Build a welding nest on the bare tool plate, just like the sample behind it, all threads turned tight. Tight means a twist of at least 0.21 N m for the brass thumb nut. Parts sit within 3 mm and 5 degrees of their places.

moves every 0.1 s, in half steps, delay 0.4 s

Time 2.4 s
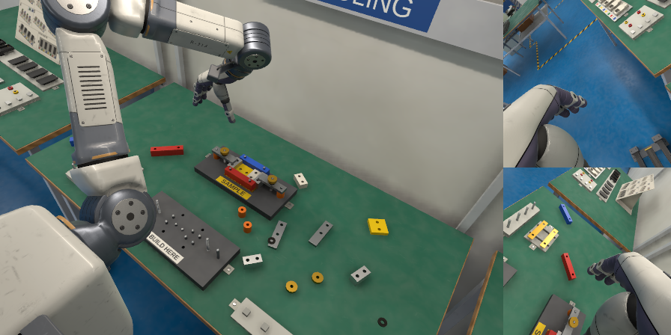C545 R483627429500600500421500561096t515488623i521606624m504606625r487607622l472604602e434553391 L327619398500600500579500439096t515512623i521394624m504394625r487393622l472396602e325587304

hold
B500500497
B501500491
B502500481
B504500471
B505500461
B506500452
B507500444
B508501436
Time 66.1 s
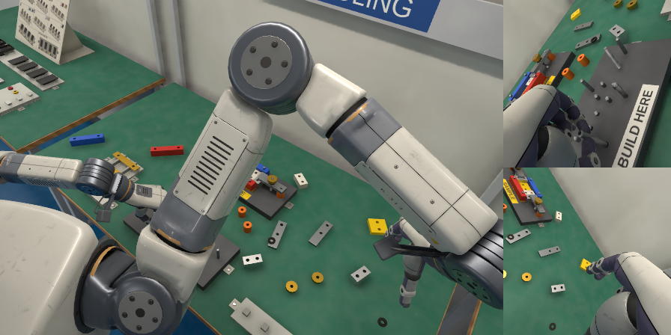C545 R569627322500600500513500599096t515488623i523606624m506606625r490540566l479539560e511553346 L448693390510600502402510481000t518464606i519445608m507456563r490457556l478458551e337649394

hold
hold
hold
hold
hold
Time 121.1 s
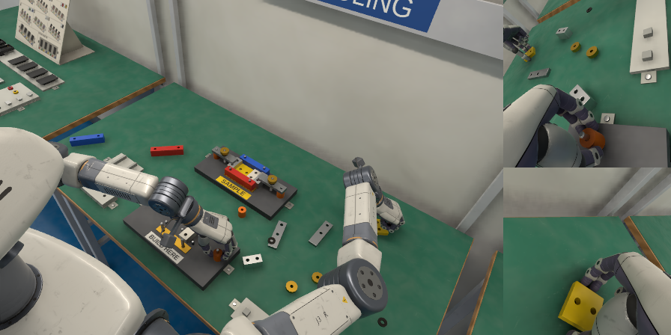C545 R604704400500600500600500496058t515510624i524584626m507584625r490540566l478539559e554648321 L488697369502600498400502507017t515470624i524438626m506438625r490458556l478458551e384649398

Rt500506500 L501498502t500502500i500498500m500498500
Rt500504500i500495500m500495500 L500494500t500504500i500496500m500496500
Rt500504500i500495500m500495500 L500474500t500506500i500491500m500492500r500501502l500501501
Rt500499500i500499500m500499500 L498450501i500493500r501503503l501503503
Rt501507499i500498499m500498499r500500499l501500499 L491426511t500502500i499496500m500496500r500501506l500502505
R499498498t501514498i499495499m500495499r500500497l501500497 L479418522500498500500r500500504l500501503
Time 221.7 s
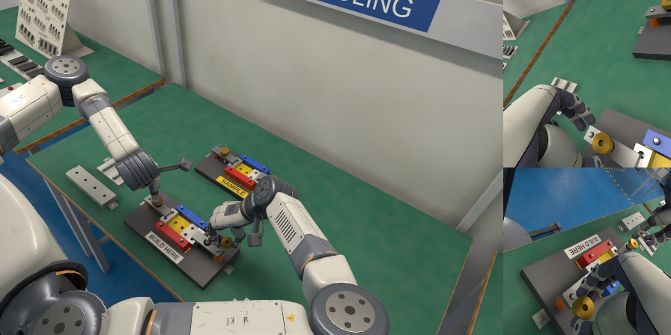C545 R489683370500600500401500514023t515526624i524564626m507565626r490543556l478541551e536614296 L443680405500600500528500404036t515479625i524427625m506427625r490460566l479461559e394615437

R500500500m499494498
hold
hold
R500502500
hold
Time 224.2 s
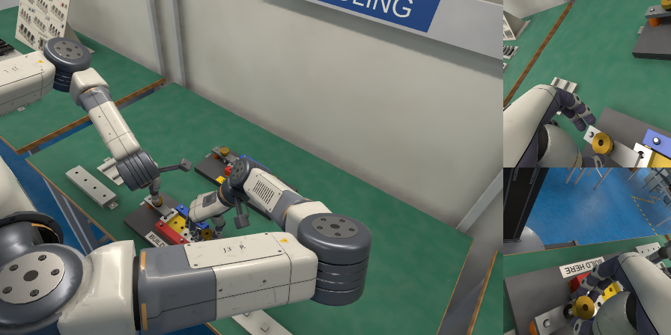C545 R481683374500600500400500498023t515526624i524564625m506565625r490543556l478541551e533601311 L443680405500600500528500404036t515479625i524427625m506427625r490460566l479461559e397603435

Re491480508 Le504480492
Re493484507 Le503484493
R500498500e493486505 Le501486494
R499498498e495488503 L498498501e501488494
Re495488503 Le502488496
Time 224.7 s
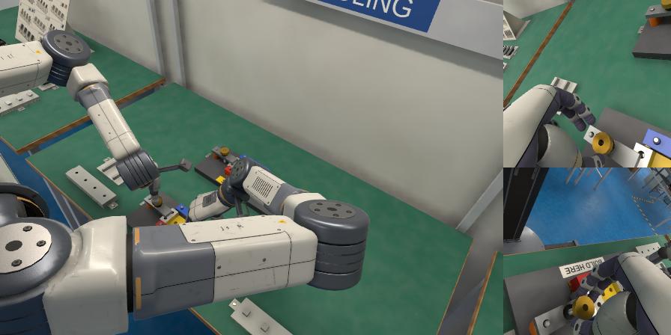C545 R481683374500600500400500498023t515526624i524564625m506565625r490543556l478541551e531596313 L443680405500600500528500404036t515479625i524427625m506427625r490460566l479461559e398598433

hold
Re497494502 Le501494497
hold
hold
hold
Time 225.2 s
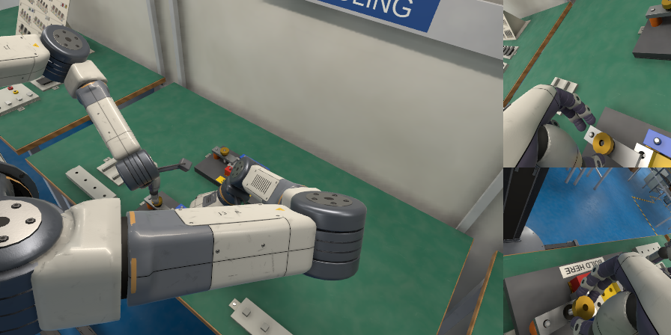C545 R481683374500600500400500498023t515526624i524564625m506565625r490543556l478541551e530592314 L443680405500600500528500404036t515479625i524427625m506427625r490460566l479461559e399594431

hold
L500500500
R503502498504500502500 L502512499
R504508495507500503500 L502526499
R502512496507500503500 L502530499
R498512501 L500524500
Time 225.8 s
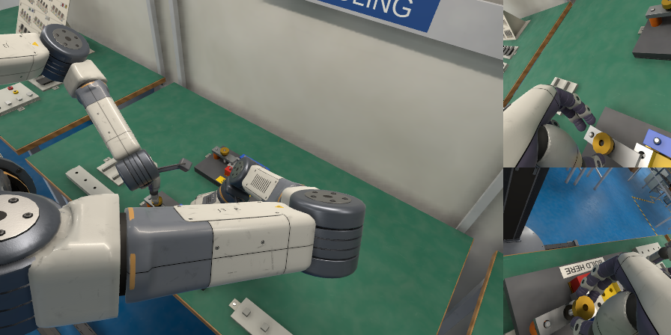C545 R481683374500600500400500498023t515526624i524564625m506565625r490543556l478541551e529592314 L443680405500600500528500404036t515479625i524427625m506427625r490460566l479461559e399594431

R498508504 L500518500
R498506501 L498518501
R500504500
L500504500
hold
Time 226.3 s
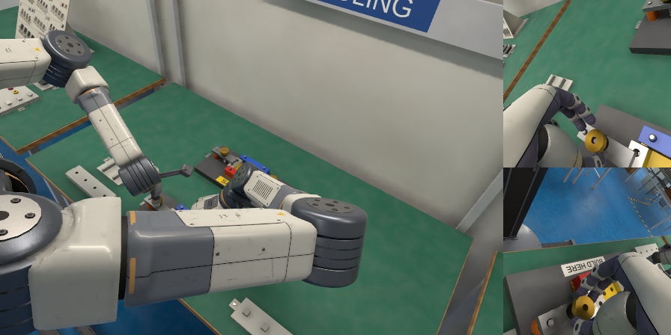C545 R481685374499600504400499498023t515526624i524564625m506565625r490543556l478541551e529594312 L443685405500600500528500404036t515479625i524427625m506427625r490460566l479461559e399597429

hold
hold
R500504500
R500508500
R500508500
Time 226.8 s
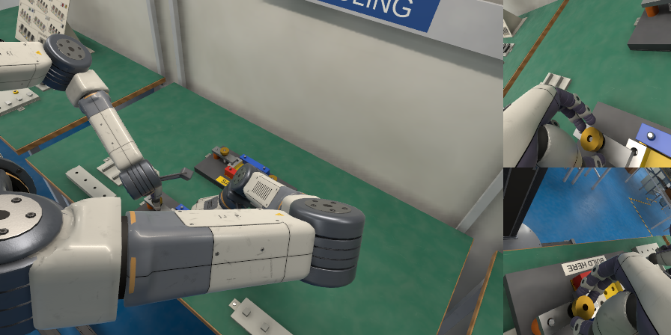C545 R481686374499600504400499498023t515526624i524564625m506565625r490543556l478541551e529594313 L443688405500600500528500404036t515479625i524427625m506427625r490460566l479461559e399598429

R500506500
hold
R500502500
hold
hold
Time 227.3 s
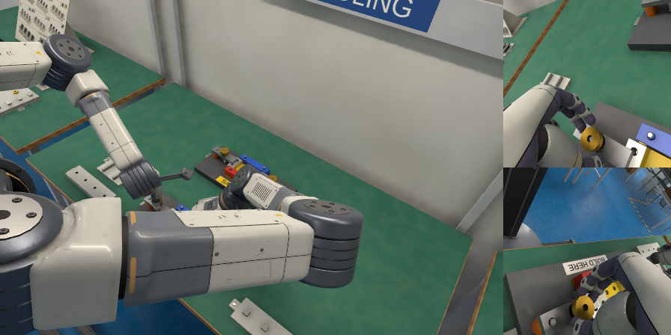C545 R481687374499600504400499498023t515526624i524564625m506565625r490543556l478541551e529595313 L443688405500600500528500404036t515479625i524427625m506427625r490460566l479461559e399598429

R501500502497508499500 L500500500500506500500t500493500i500505500m500505500
R501500502494516499500 L500500500500516500500e491502504
R502498503494524499500 L500500500500524500500t500494500i500505500m500505500e480508506
R504498502494532499500 L498502501500534500500i500505500m500505500e468512510
R504500502497562499500t501513497i498493498e516480470 L498502501499562498500t500500499i500505500m500505500e449508518
R501500502499588498500t501514496i498491498m500492497 L498502501499586498500i500503500m501500500e442488528
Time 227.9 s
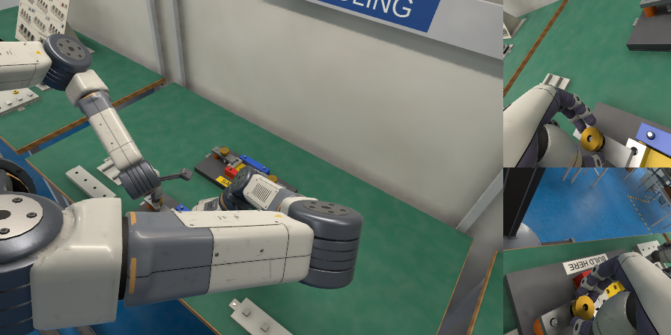C545 R481688374499600502400499503023t515527624i524564625m506565625r490543556l478541551e529595313 L443688405500600500524500403028t515474625i524431625m506431625r490460566l479461559e399598429

R503498501502578499500t501516496i498490498m500491497 L500500500500576500500t500492498i500502499m500501499
R503498501500550500500t501516495i498489497 L502500499500550500500t500484496i499505498m500504498r500500497l500500498
R504500502500532500500 L502500499500530500500t501480495i499508497m499507497e475496510
R504500502500528500500m500490496 L501500502500526500500t501482495r500500497l501500497e467504508
R502500503502526499500 L501500502500526500500r500500497e466506506
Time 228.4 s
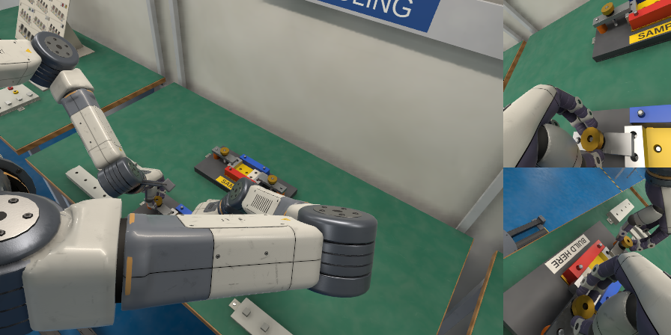C545 R481688374500600499414500551022t515527624i524564626m506565625r490543556l478541551e532589307 L443688405500600500473500404025t516474624i524434626m506434625r490460566l479461559e389597434

R498500501500524500500e500472522 L501500502500526500500t501484496r500500497l501499498e468502507
R494498499499524503500e502526467 L501500502499526498500r500500497l500500498e468502507
R502500499500526500500e502562428 L501500502499526498500
R504500499499532498500t503517496i499494498m500493498e497574417 L503498501500530500500t501483495r500499497l500500498
R504500499501544497500t504519495i499493498m499492497 L501500502502542499500e492464513
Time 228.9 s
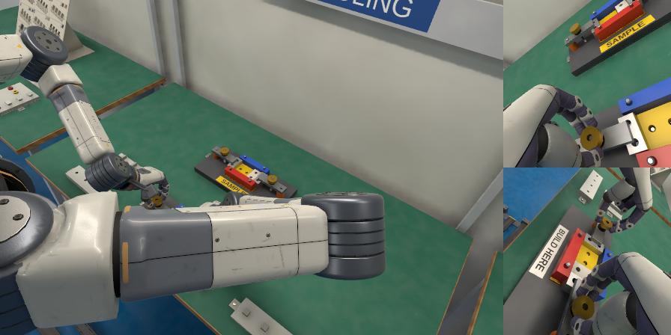C545 R481688374500600500429500570022t515527624i524564626m507565625r490543556l478541551e533583310 L443688405500600500450500413022t515471624i524434625m505435625r490460561l479461556e382597435

R503500501499558498500 L501500502502556499500
R503500501500564500500t503516496i499493498m499492497 L501500502500562500500r500499498l500499498e484454516
R502500499499578498500t503517495i499491497m500491496 L503500501500576500500e482446517
R502500499501594497500t502514497i499492498m500492497 L503500501499594498500
R503500501501612497500t502516496m500491497 L503500501499612498500r499499499l500499499e496432512
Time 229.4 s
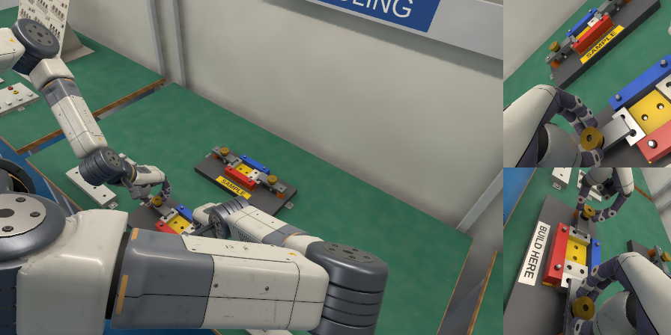C545 R481688374499600499450500586022t514527624i524563626m506565626r490543556l478541551e532596296 L443688405500600500429500429022t515472624i524434625m505435625r490459558l479460553e379594437

R501500502502616499500i498491497m500490496 L503498501500616500500
R501500502502618499500t502517495e426592524 L503500501500616500500
R501500502499618498500 L504500499500618500500
R501500502499616498500 L502500499498616501500
R500500500499616498500t502515496i499493498m499493497e408572563 L503498498498616501500e539510490
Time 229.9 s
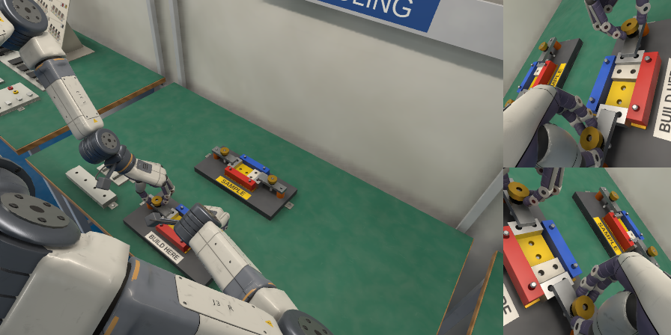C545 R481688374500600499523501597022t515527624i524564626m506565626r490543556l478541551e521617282 L443688405501600500400501497022t515472624i524435625m505435625r490458556l478459551e375581441

R499500498499600498500t502517495i499492498m499492497 L503500498498600501500e528528491
R499498498499576498500t502518495 L503500498500576500500e519534492
R499498498499554498500t502516496i498492498 L501500497500554500500e508530494
R500500500499548498500t502514497i498493498m500493498 L502498496500548500500e510532493
R498498504500544500500t502516496i498491497m500492497e422536517 L502500496498546501500e512532492
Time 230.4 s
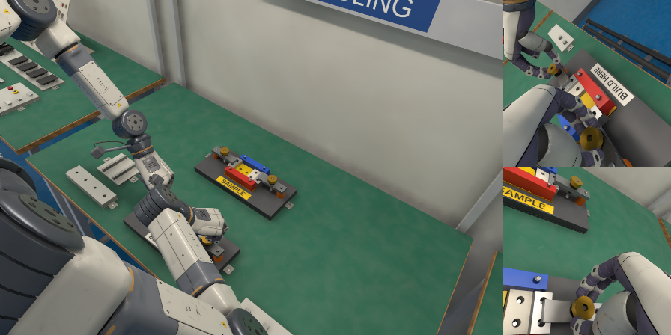C545 R481688375499600500594501534022t515527624i524563625m506565625r490543556l478541551e502638291 L443688405500600500442500581022t515472624i524435625m505435624r490458556l478459551e382575440

R498498501500534500500e412538502 L501500497498534501500
R499500498i499492498 L501500497500516500500
Rt504517495m500490496
Rt503517495i498491497
Rt502513496i498493498m500492497
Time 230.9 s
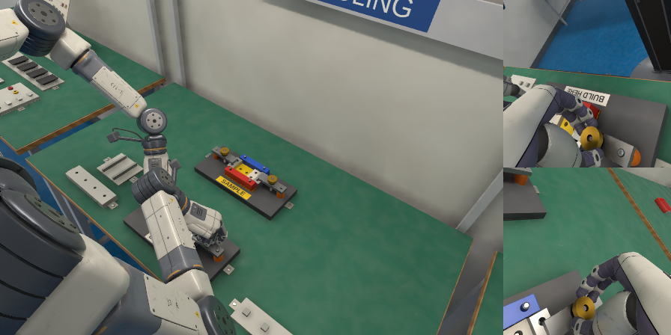C545 R481688375500600500599500489022t514527624i524563625m506565626r490543556l478541551e487645300 L443688405500600500485500599022t515472624i524434625m505435624r490458556l478459551e385583438

R500500500498496501500t501508498i499496498m500495498 L501500497500498500500t501489497i499505499m501504499r500499500e491506501
R499500498498490501500t500502500i500499500m500499500 L501500497500490500500t500497500i500501500m500501500r500499500e482514502
R497500499500470500500t500499500i501501500m500502500 L501500497500470500500t500501500i500498500m500498500r500501500e461512507
R499500498500434500500t500497500i500503500m500504500 L500500500500434500500t500503500i500496500m499496500r500501500
R500500500501402502500t500495500i500507500m500505500r500499501l500500501 L500500500500402500500t500503500i500496500
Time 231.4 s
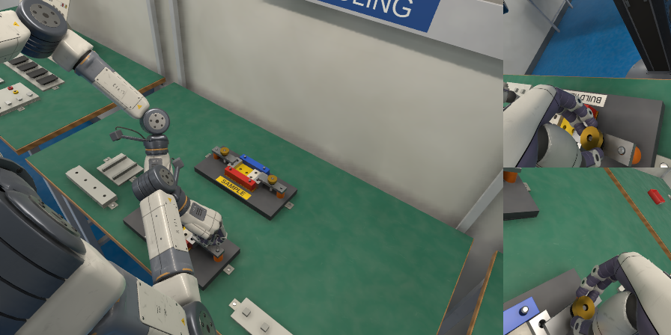C545 R481688375500600500599500486023t515527624i524564626m506565625r490543556l478541551e480648299 L443688405500600500488500599022t516472624i524434625m506435625r490458556l478459551e386584438

R501498497501386502500m500504500r500498504 L500498500499386498500i500498500
R501498497501392502500t500499500m500502500r500499503l501498505e597442433 L501498497499390498500t500502500m500499500r500500502l500501501
R501500497501416502500i499501500r500498506l500499503 L502498499499416498500m501499500r500501504
R500500500501442502500r500499504l501497504 L501498502499442498500i500499500m501499500r500501503l501502505e528464498
R501500502501456502500l501498503 L501500504500458500500r500501506l501501504e509490499
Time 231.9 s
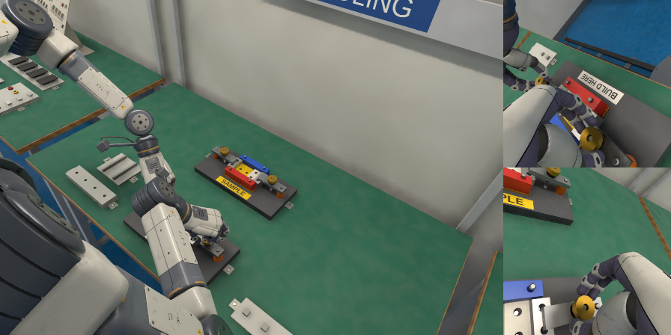C545 R481688375500600499594500533032t515523624i524569626m506570626r490543556l478541552e489645292 L443688405500600501443499582030t515476625i524430625m505431625r490458556l478459551e378584440

R499498503500460500500i500499500r500500502l501499503 L498502504500460500500
R498498501500462500500r500500502 L497502502501460502500r500500503l500500502e489506502
R500500500501454502500r500500502 L500498500500454500500m500499500r500500502l501501502
R502502499501428502500r500500502l500500501 L503498498502428499500r500500502l501501502e460550501
R503502498501402502500 L503500498502404499500r500500502l500500502e436592495
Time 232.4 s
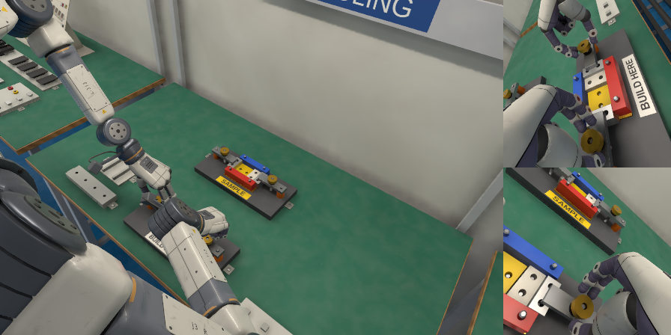C545 R481688374500600499559501581034t515522624i523572626m506571626r490541563l479538557e506634281 L443688405500600499407500536033t515478625i524429625m506430625r490460562l479461555e380574441

R502500499500394500500l500501501 L496502498500396500500e424622484
R500498500501398502500 L494502502498400501500r500500501l500500501e445620472
R501498502499410503500 L495502503500408500500l500500501
R506498501499422503500 L499500503501420502500
R506500501501428502500 L504500499502428499500e532554476
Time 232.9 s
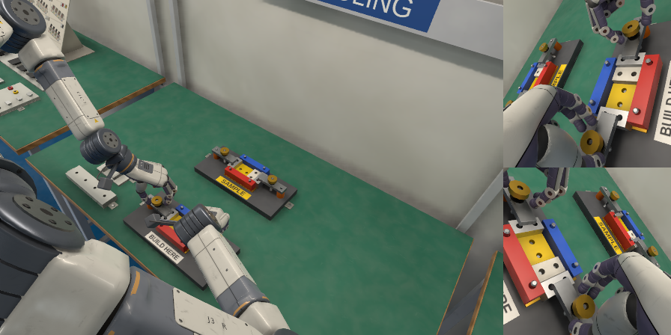C545 R481688374500600499504501600033t515522624i524571626m506571626r490540566l479538559e517623278 L444688404500600500402500478033t515478625i524429625m506429625r490460565l479461558e373583441

R503500501501430502500 L504500499502430499500
R501500502500428500500 L502500499502428499500e540548473
R500498500498426501500e493508539 L500500500501426502500e543544471
R498498501498420501500 L500500500501422502500e549538469
R497500499499408503500 L503500501500408500500
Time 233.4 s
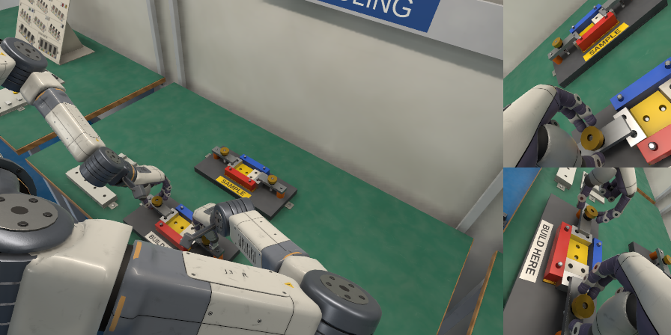C545 R482688374500600500433500575033t515522624i524571626m506571626r490540566l479539560e530601292 L443688405500600499445500416033t515478625i524429625m506429625r490460566l478461559e370607434

R501500502501400502500 L502500499500402500500e543552453
R501500502501428502500 L500500500501430502500
R499498503500466500500
L498500501
L499500498500500500500
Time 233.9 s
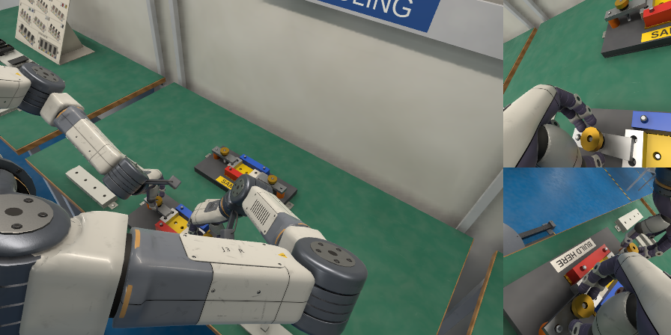C545 R482688374500600500402500521033t515522624i524571626m506571626r490540566l479539560e528603302 L443688404501600499507499400033t515478625i524429625m506429625r490460566l478461559e379615427

hold
R500502500500504500500t500505500i500493500m500494500 L501500502500504500500t500494499i499504500m500504500
R500502500500512500500 L501500502500512500500t500494499
R500500500500520500500t500505500i500493500m500494500 L500500500500520500500t500495500i500504500m500504500
R502498499500526500500t500501500i500498499 L500500500500526500500t500502500i500504500m500504500
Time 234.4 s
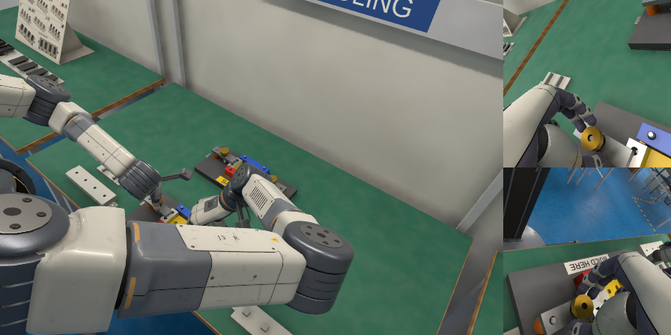C545 R482687374500600500400500497033t515522624i524571626m506571626r490540566l479539560e526604309 L443688404500600500529500404033t515478625i524429625m506429625r490460566l478461559e383620423

R502500499500548500500t500506498i499494498m500496498 L500500500500546500500t500502500i500502500m500504500
R503502501499580498500t502513497i499492498m500493497r500500497l500500497 L501500502500578500500i500499500m500504500e469452540
R502502499501596497500t502517495i498489497m499491496 L500500500499596498500t500493499i500502499m500501499
R502500499502594499500r500500497l501500497 L502500499499594498500t501487497i499505498m500503498r500500497l501499498e460436544
R500500500503584501500r500500497l501501498e500510440 L501500497500584500500t501482496i499508498m500506497
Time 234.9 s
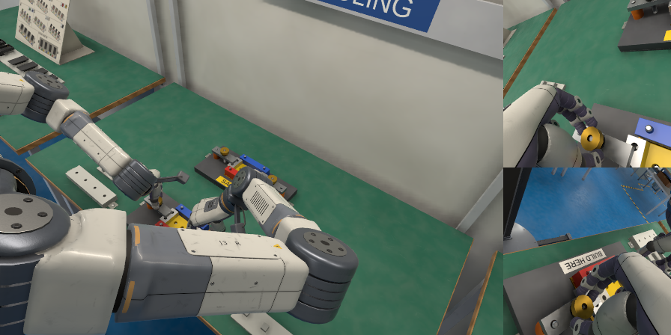C545 R481688374500600499401500512025t515526625i524566626m506566626r490540566l479539560e527604306 L443688405500600500515500401026t515475624i524434625m506434625r490460566l478461559e381619424

R498500501501578502500l501501498e481546430 L503500501500578500500t500487497r500500497l501499497
R500500500500580500500r500500497l500500498e460576421 L501500502500578500500t500491498i499506499m500505498r500500497
R500500500500582500500r500500497l500500498 L501500502499582498500r500500497l500500498
R500500500501592497500 L500500500499590498500t500490498r500500497l500500498
R501500502501602497500r499501497l500501498 L500500500497600499500t500488497r500500497l500500498e470440520
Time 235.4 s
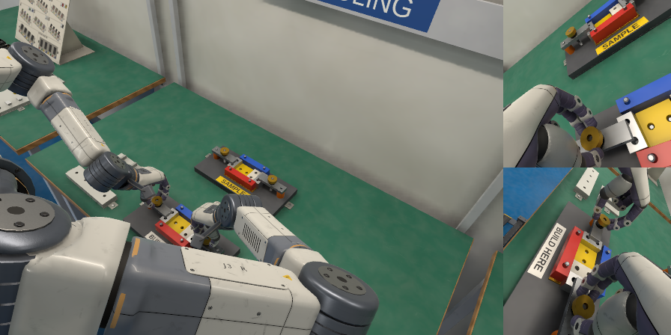C545 R481688374500600499434501575022t515528624i524565626m506566625r490540562l479540556e529603292 L443688405500600500444500417022t516472624i524434625m506435625r490460563l479460557e373606433

R501500502501612497500 L502500499498608501500t500489497l500499498e488438518
R501500502502614499500 L503500498500612500500t500487496i499507498m500505498r500499497l500499498
R501500502499616498500r500501499l500501499 L503500498499614498500t500486496i499508498m500506498l500499498
R501500502499612498500 L503500498499612498500t500490498i499505499m500504499l500499498
R501500502499610498500e396574554 L504498499497610499500t500487497i499506499m500505499r500499499e607434490
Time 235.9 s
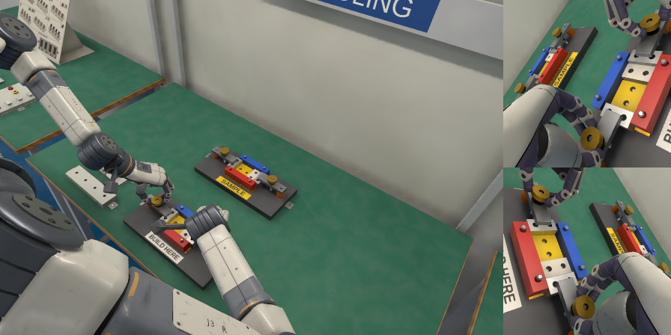C545 R481688374499600499514501599022t515527624i524564626m506566625r490541557l479541552e513626276 L443688405500600500401500488022t515472624i523434625m506435624r490460559l479460554e365589440

R501500502499606498500r500502499 L503498498498606501500t501485496i499507498m500506498e584468484
R501500502499606498500 L501500497499604503500t500483495r499498499e558502485
R500500500499608498500 L502500496501608502500e543528485
R500498500499598498500 L501500497501598502500e530544487
R499498498499562498500 L502500499499562503500i499508498
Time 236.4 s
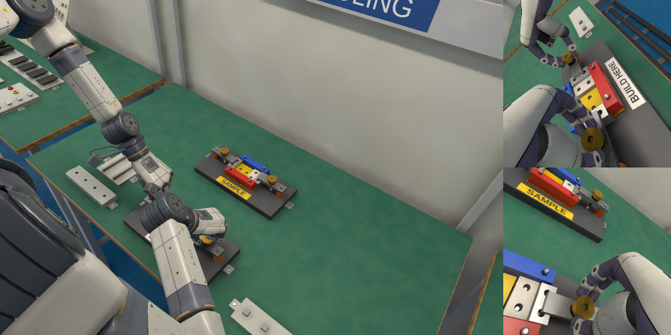C545 R481688374499600500588501547022t515527624i524564626m506565625r490542556l478542551e489646284 L443688405501600500432501573022t516473624i523435625m506436625r490459556l478458551e385573440

R499500498499524498500 L501500497498524501500t499486496i499508498
Lt499491498i499506499m500504499
hold
hold
hold
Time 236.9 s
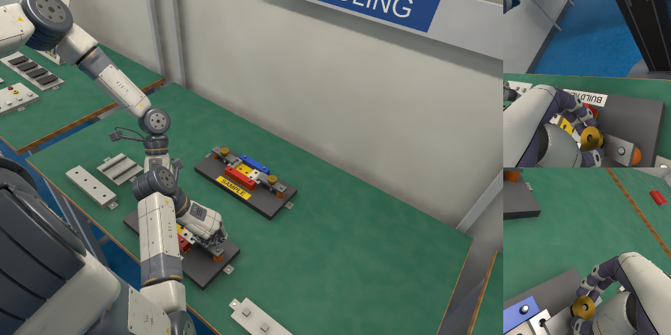C545 R481688375500600500599500485022t515527624i524564626m506565625r490543556l478542551e472651297 L443688405500600500489500599022t516472624i524434625m506436625r490457556l478458551e392579437

R500498500498492501500t502511497i499494498m500495498 L500500500500492500500t499493498i500503499m500502499e488506503
R500498500498476501500t500503500i500499500m500499500 L500500500500476500500t500498500i500501500m500501500e465514509
R500498500500440500500t500498500i500501500m500502500 L499502498500440500500t500501500i500498500m500498500e425522517
R500500500503406501500t499497500i500503500m500504500 L500500500500406500500t501503500i500496500m500496500e416510519
R499500498501388502500t499496500i500504500m500504500 L500500500500388500500t501504500i500495500m500496500
R501500497501384502500 L502498499500384500500m500497500
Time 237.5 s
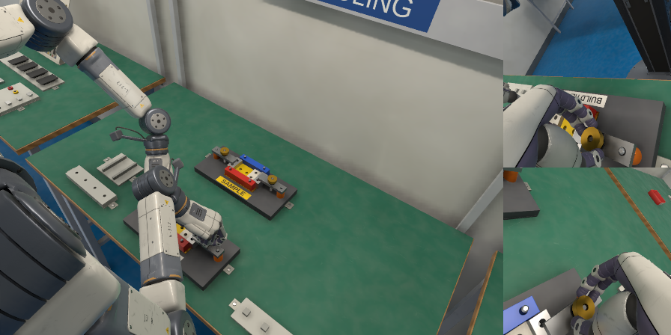C545 R481688375500600500599500487022t515527624i524564626m506565625r490543556l478542551e472651297 L443688405500600500487500599023t516473624i524434626m506436625r490457556l478458551e391579437

R501500497501400502500t500499500i500504500m500502500r500498502l500499502e597446443 L502498499500400500500t500501500m500498500r500502502l500501501
R501500497501420502500r500499504l500498503 L503498501500422500500m500498500r500502506l500500503e519470499
R500498500501434502500r500498507l501498506 L499500503502434499500r500500505l500501504
R498498501501432502500m501500500l500500504 L497502502502432499500r500500503e484520501
R497500499501412502500r500500504l500500503 L498502501502414499500r500500502e458552502
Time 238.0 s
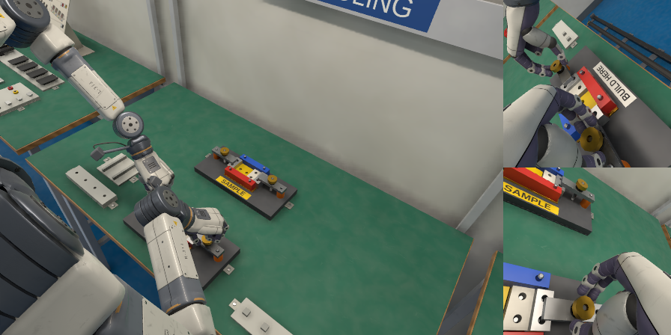C545 R481688375500600499583500556031t515522624i524568626m506570625r490543556l478542551e491644283 L443688405500600500424500565032t516477624i524429626m506431625r490457556l478458551e378578441

R500500500500394500500r500500502l500500502 L500500500500396500500m501500500r500500502l501502503e432594496
R504500499501392502500r500500502 L498500501499392503500r500500502e428620484
R503500501499396503500 L497502502501396502500r500500502l501501503
R503498501499408503500r500499501l501500501 L497502502501408502500r500500502
R504498502501416502500r500499501e550422563 L501500502502416499500l500500502
